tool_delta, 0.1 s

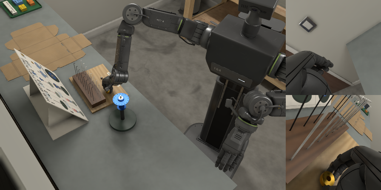R -182 1129 1002, 0 100 0, -67 0 74, 17, tips 12 24 104, 20 55 105, 5 52 105, -8 34 52, -17 33 47. L 272 808 439, 0 100 0, 59 0 80, 81, tips 13 10 103, 18 -89 104, 3 -90 105, -11 -90 102, -24 -88 86. Base. Camera 1155, 0 76 65, 100 0 0

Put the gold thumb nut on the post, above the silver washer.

R500500500500500500485t501512497i499493498m500495498r500500498l500500499 L500500500500500500500 B500500500
